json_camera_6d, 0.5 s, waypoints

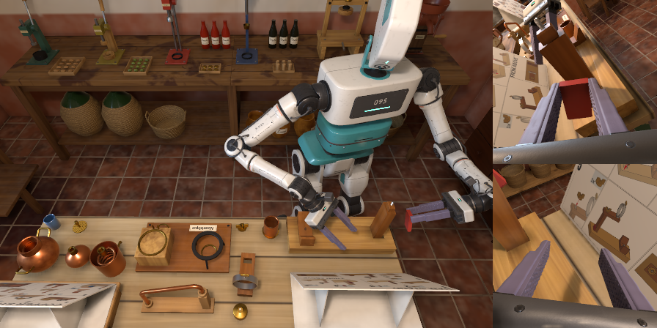R 359 262 1080, 69 70 19, -60 70 -38, 70. L 595 183 1084, -91 26 31, 18 -43 89, 39. Base. Camera 1113, -1 -67 -75
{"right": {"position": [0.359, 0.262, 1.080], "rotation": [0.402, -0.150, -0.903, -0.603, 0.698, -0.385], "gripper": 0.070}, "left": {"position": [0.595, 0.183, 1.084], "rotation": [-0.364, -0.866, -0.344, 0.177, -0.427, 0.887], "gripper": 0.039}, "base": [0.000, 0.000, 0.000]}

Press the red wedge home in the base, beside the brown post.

{"right": {"position": [0.359, 0.262, 1.080], "rotation": [0.402, -0.151, -0.903, -0.603, 0.698, -0.385], "gripper": 0.070}, "left": {"position": [0.541, 0.218, 1.127], "rotation": [-0.271, -0.646, -0.713, 0.010, -0.743, 0.669], "gripper": 0.029}, "base": [0.000, 0.000, 0.000]}
